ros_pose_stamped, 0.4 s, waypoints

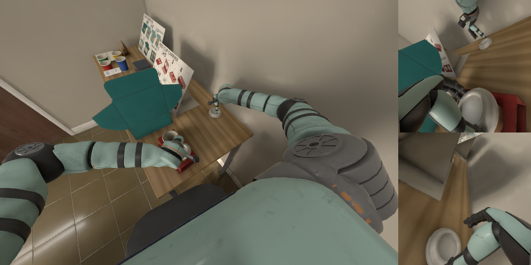R 551 -415 864, 1 -1 -100, 93 -36 1, 81, tips 13 -8 104, 17 85 106, 3 86 105. L 352 -101 913, 5 -3 -100, -91 41 -6, 59, tips 11 1 104, 18 -71 105, 3 -70 104. Base. Head -28 54. Camera 73 -35 1457, 49 -28 -83, -47 -88 2
right_pose: {position: {x: 0.5509, y: -0.4153, z: 0.8642}, orientation: {x: 0.824, y: 0.567, z: 0.001, w: 0.004}}
right_gripper: {position: 0.0806}
right_thumb: {thumb_x: 0.0127, thumb_y: -0.0080, thumb_z: 0.1039}
right_index: {index_x: 0.0173, index_y: 0.0846, index_z: 0.1057}
right_middle: {middle_x: 0.0032, middle_y: 0.0864, middle_z: 0.1054}
left_pose: {position: {x: 0.3518, y: -0.1008, z: 0.9133}, orientation: {x: -0.542, y: 0.840, z: -0.025, w: 0.015}}
left_gripper: {position: 0.0593}
left_thumb: {thumb_x: 0.0111, thumb_y: 0.0011, thumb_z: 0.1039}
left_index: {index_x: 0.0182, index_y: -0.0714, index_z: 0.1052}
left_middle: {middle_x: 0.0026, middle_y: -0.0702, middle_z: 0.1044}
base: {forward: 0.0000, left: 0.0000, turn_left: 0.000}
head: {pan: -0.488, tilt: 0.941}

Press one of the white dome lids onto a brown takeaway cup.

right_pose: {position: {x: 0.5544, y: -0.4172, z: 0.8622}, orientation: {x: 0.822, y: 0.570, z: 0.001, w: 0.002}}
right_thumb: {thumb_x: 0.0127, thumb_y: -0.0083, thumb_z: 0.1046}
right_index: {index_x: 0.0173, index_y: 0.0865, index_z: 0.1050}
right_middle: {middle_x: 0.0032, middle_y: 0.0858, middle_z: 0.1052}
left_pose: {position: {x: 0.3553, y: -0.1027, z: 0.9113}, orientation: {x: -0.542, y: 0.840, z: -0.020, w: 0.012}}
left_gripper: {position: 0.0443}
left_thumb: {thumb_x: 0.0131, thumb_y: -0.0143, thumb_z: 0.1048}
left_index: {index_x: 0.0169, index_y: -0.0634, index_z: 0.1046}
left_middle: {middle_x: 0.0031, middle_y: -0.0686, middle_z: 0.1049}
head: {pan: -0.486, tilt: 0.941}
